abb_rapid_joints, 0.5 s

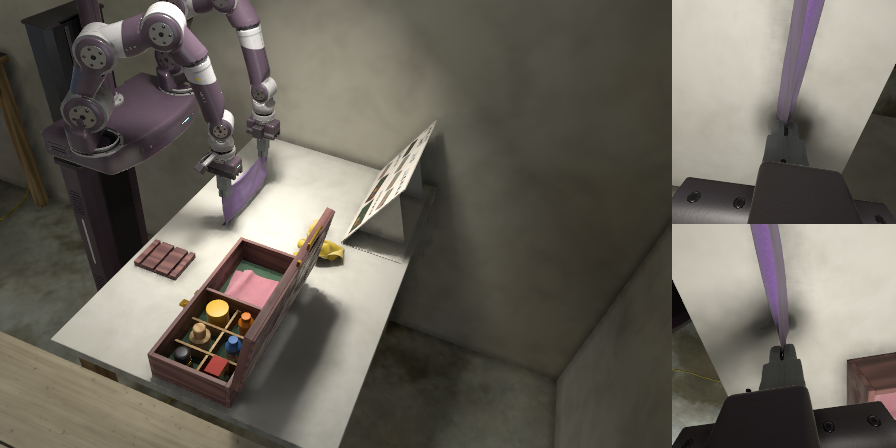R joints -27 19 37 106 0 18 -64, 347 -44 128, 0 0 -100, 100 0 0, 2. L joints 0 10 47 106 0 16 -90, 352 192 128, 0 0 -100, -100 0 0, 2. Torso joints 766. Base. Camera 972 -1059 1060, -20 73 -66, 93 35 11
T_ROB_R: MoveAbsJ [-26.7,19.2,36.9,105.9,0.0,17.7,-63.6], vmax, fine, tool0;
T_ROB_R: g_MoveTo 2.1;
T_ROB_L: MoveAbsJ [0.5,10.1,47.3,106.2,-0.5,16.0,-90.0], vmax, fine, tool0;
T_ROB_L: g_MoveTo 2.1;
Set_torso [765.8];
Set_base [0.0,0.0,0.0];

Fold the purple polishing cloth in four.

T_ROB_R: MoveAbsJ [-23.3,29.4,35.0,95.3,-0.3,19.9,-66.6], vmax, fine, tool0;
T_ROB_R: g_MoveTo 3.1;
T_ROB_L: MoveAbsJ [0.4,21.2,45.5,94.9,-0.5,17.8,-89.9], vmax, fine, tool0;
T_ROB_L: g_MoveTo 3.0;
